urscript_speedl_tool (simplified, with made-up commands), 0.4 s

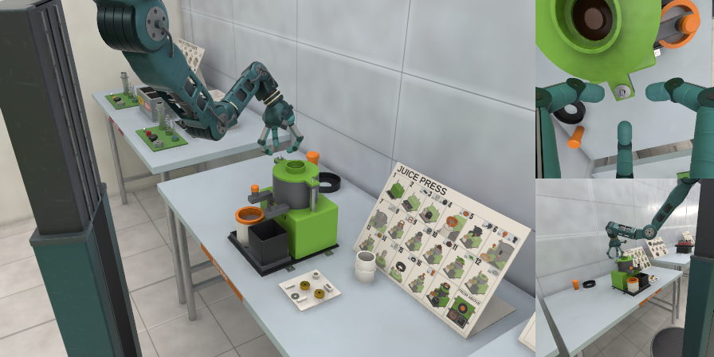R 20 585 1298, 0 100 0, -94 0 34, 52, tips 0 -33 140, 30 17 142, -30 17 142. Base. Camera 860, -1 46 89, 100 2 0

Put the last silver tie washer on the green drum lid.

speedl(in_tool([0.130, -0.093, -0.068, 0.00, 0.01, 0.19]), a=5)
rq_move(119)
set_thumb([0.000, -0.019, 0.013])
set_index([0.014, 0.008, 0.009])
set_middle([-0.013, 0.008, 0.009])
set_base([0.000, 0.000, 0.000])
